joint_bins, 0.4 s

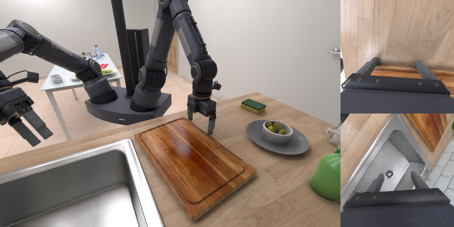R joints -18 57 23 51 -9 68 33, 574 129 1055, 0 53 -85, 0 85 53, 77. L joints 44 -1 -12 120 -16 45 -83, 210 479 930, 0 1 -100, 60 80 1, 110. Torso joints 504. Camera 761 567 1318, -80 -31 -52, -35 94 -2

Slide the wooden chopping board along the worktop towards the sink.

128 128 128 128 128 128 128 178 103 131 155 140 109 129 241 255 128
